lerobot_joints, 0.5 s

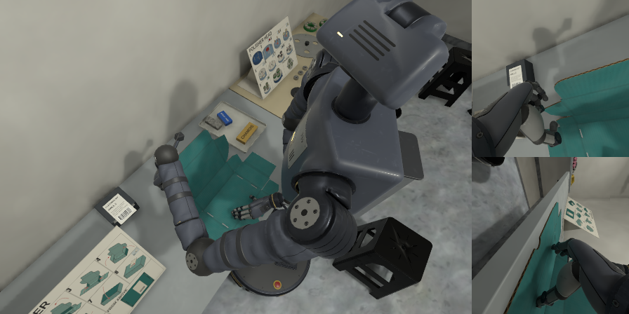R joints 6 18 -105 84 -66 -72 49, 212 -4 12, 72 -28 -63, 42 91 7, 96, tips 10 -12 122, 22 108 123, 4 106 125, -13 107 122, -28 104 102. L joints 40 15 -56 89 34 -94 51, 479 38 190, -46 2 -89, -89 4 46, 30, tips 16 -16 107, 16 -78 108, 6 -43 75, -10 -40 66, -21 -39 60. Torso joints 910. Base. Camera 219 408 1077, 7 -52 -85, -97 -23 6
{"right_j1.pos": 6.1, "right_j2.pos": 18.5, "right_j3.pos": -104.6, "right_j4.pos": 83.8, "right_j5.pos": -65.6, "right_j6.pos": -71.8, "right_j7.pos": 49.4, "right_grip.pos": 100, "right_thumb_x.pos": 10.1, "right_thumb_y.pos": -11.8, "right_thumb_z.pos": 121.7, "right_index_x.pos": 21.8, "right_index_y.pos": 107.8, "right_index_z.pos": 123.4, "right_middle_x.pos": 4.1, "right_middle_y.pos": 106.1, "right_middle_z.pos": 125.4, "right_ring_x.pos": -12.5, "right_ring_y.pos": 106.7, "right_ring_z.pos": 121.6, "right_little_x.pos": -28.2, "right_little_y.pos": 104.4, "right_little_z.pos": 102.2, "left_j1.pos": 40.4, "left_j2.pos": 15.3, "left_j3.pos": -56.4, "left_j4.pos": 88.6, "left_j5.pos": 34.2, "left_j6.pos": -93.8, "left_j7.pos": 50.6, "left_grip.pos": 31, "left_thumb_x.pos": 16.1, "left_thumb_y.pos": -16.0, "left_thumb_z.pos": 106.9, "left_index_x.pos": 16.0, "left_index_y.pos": -78.2, "left_index_z.pos": 107.5, "left_middle_x.pos": 6.0, "left_middle_y.pos": -43.4, "left_middle_z.pos": 74.6, "left_ring_x.pos": -9.6, "left_ring_y.pos": -40.0, "left_ring_z.pos": 66.3, "left_little_x.pos": -21.4, "left_little_y.pos": -39.2, "left_little_z.pos": 59.8, "t1.pos": 909.7, "forward.pos": 0.0, "left.pos": 0.0, "turn_left.pos": 0.0}

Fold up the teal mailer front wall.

{"right_j1.pos": 10.0, "right_j2.pos": 24.6, "right_j3.pos": -103.1, "right_j4.pos": 94.9, "right_j5.pos": -55.3, "right_j6.pos": -66.4, "right_j7.pos": 45.9, "right_grip.pos": 100, "right_thumb_x.pos": 18.9, "right_thumb_y.pos": -11.9, "right_thumb_z.pos": 123.4, "right_index_x.pos": 31.3, "right_index_y.pos": 111.7, "right_index_z.pos": 120.9, "right_middle_x.pos": 3.8, "right_middle_y.pos": 105.4, "right_middle_z.pos": 126.1, "right_ring_x.pos": -12.6, "right_ring_y.pos": 106.7, "right_ring_z.pos": 121.6, "right_little_x.pos": -28.2, "right_little_y.pos": 104.3, "right_little_z.pos": 102.2, "left_j1.pos": 31.7, "left_j2.pos": 31.2, "left_j3.pos": -53.8, "left_j4.pos": 101.0, "left_j5.pos": 32.5, "left_j6.pos": -83.3, "left_j7.pos": 45.2, "left_grip.pos": 31, "left_thumb_x.pos": 16.1, "left_thumb_y.pos": -15.9, "left_thumb_z.pos": 107.0, "left_index_x.pos": 15.2, "left_index_y.pos": -77.4, "left_index_z.pos": 107.1, "left_middle_x.pos": 6.3, "left_middle_y.pos": -43.9, "left_middle_z.pos": 74.3, "left_ring_x.pos": -9.6, "left_ring_y.pos": -40.0, "left_ring_z.pos": 66.4, "left_little_x.pos": -21.2, "left_little_y.pos": -39.2, "left_little_z.pos": 60.0, "t1.pos": 909.4, "forward.pos": 0.1, "left.pos": 0.0, "turn_left.pos": 0.0}
